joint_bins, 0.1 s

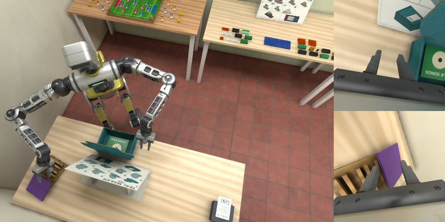R joints 81 79 -91 103 -133 71 -4, 484 -505 887, 45 -45 -77, 46 -62 63, 52. L joints 94 43 -101 98 -99 53 22, 547 130 894, 40 -30 -87, -59 -80 0, 38. Torso joints 351. Base. Camera 947 149 2188, -41 14 -90, 38 92 -2

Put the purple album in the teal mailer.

123 122 124 129 108 133 141 120 128 128 128 128 128 128 128 88 128 128 128 128
